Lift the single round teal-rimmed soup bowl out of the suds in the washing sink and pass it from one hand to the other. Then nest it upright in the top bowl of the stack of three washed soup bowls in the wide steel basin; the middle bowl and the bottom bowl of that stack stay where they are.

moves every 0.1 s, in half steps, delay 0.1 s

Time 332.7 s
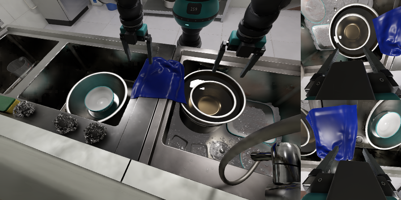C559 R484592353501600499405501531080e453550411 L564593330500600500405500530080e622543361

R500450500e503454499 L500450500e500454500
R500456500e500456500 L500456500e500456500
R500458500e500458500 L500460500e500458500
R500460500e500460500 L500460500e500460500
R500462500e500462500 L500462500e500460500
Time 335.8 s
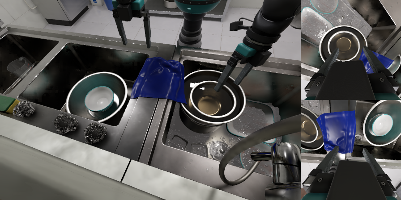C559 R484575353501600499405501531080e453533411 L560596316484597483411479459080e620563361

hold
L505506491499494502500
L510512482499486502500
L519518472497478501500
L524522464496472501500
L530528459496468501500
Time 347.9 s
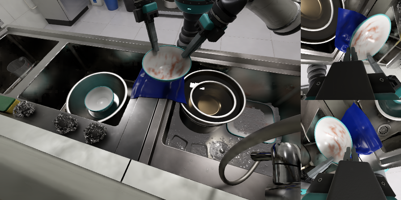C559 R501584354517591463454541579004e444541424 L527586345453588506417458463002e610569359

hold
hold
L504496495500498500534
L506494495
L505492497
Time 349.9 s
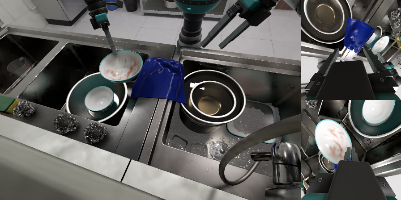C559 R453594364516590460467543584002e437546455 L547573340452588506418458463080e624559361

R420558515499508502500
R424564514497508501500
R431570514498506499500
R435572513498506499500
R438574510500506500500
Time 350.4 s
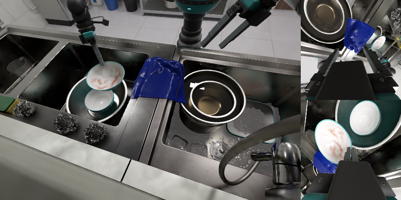C559 R431615368513590459474543586002e438549458 L547573340452588506418458463080e624559361

R440576511500506500500
R440578511499506502500
R440576511501506503500e503520471
R447570509504506501500e506520468
R453558508504506501500
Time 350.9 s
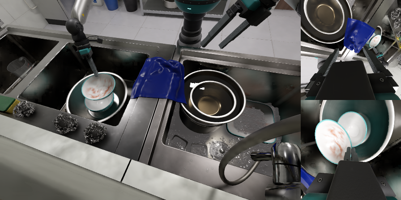C559 R416634370510591460478542588002e438555451 L547573340452588506418458463080e624559361

R466546508
R476528503501502503500
R489514503
hold
hold
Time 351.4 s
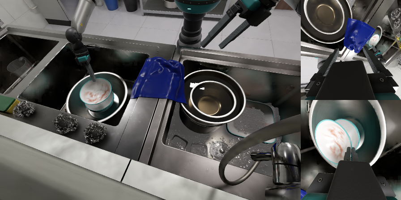C559 R411642371509592461479540589002e439559446 L547573340452588506417458463080e624559361

hold
hold
hold
hold
hold
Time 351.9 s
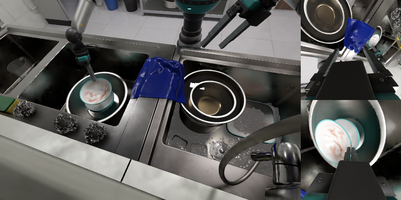C559 R411642371509592461479539589002e439559446 L547573340452588506417458463080e624559361

R500498500
hold
hold
R499506497501506498500
R497516497501512496500
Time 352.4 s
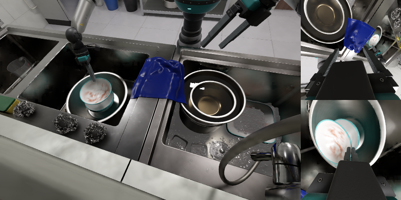C559 R410642371508592462481539590002e439559446 L547573340452588506417458463080e624559361

R496538499501514496500
R497554501501514498500
R498550499501510498500
R498536499
R500524500
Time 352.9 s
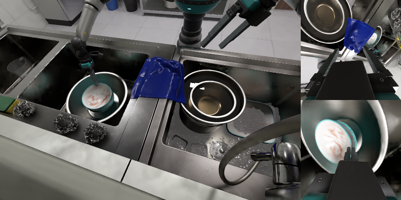C559 R410654371507592462491538592002e442566441 L547573340452588506417458463080e624559361

R500518500
R501510498
hold
hold
hold
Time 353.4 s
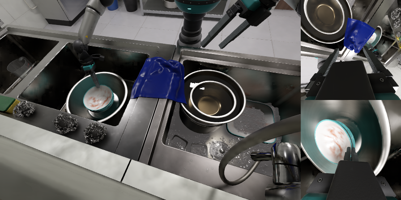C559 R410656371507592462491539592002e443568440 L547573340452588506417458463080e624559361

R500498500500500500520
R500496500
R500494500
R499494502
R498486506
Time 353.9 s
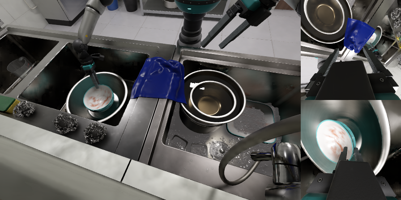C559 R410655371507592462491539592022e442567440 L547573340452588506417458463080e624559361

R499474510
R498456514
R497440516
R497428518
R497420518500500500540
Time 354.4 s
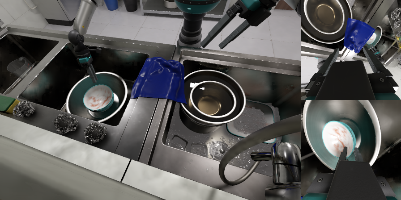C559 R409642375507592462491539592022e439558449 L547573340452588506417458463080e624559361

R498426514500500500540
R499438510500500500540
R500454506500500500540
R499468504501500498536
R500484500
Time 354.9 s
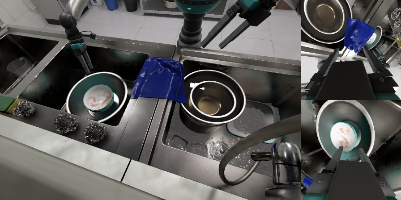C559 R409626378507592462491539592062e438552456 L547573340452588506417458463080e624559361

hold
hold
R500500500
hold
hold
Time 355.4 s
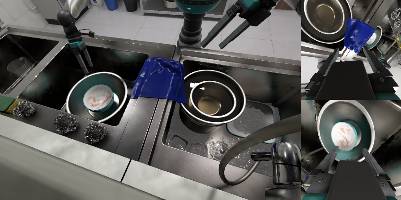C559 R409625378507592462491539592080e438552456 L547573340452588506417458463080e624559361

hold
hold
hold
hold
hold
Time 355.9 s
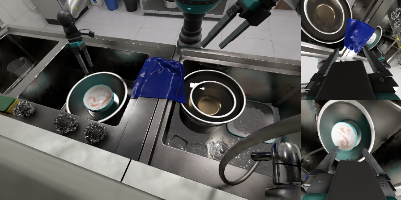C559 R409625378507592462491539592080e438552456 L547573340452588506417458463080e624559361

hold
hold
hold
hold
hold
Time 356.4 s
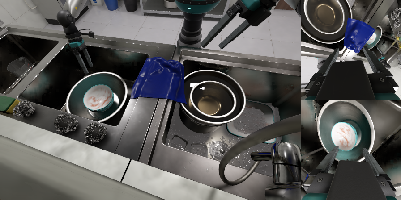C559 R409625378507592462491539592080e438552456 L547573340452588506417458463080e624559361

hold
hold
hold
hold
hold
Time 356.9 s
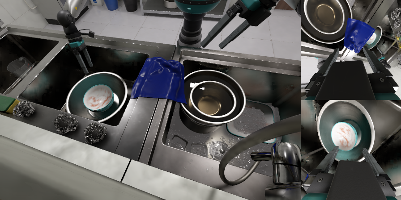C559 R409625378507592462491539592080e438552456 L547573340452588506417458463080e624559361

done
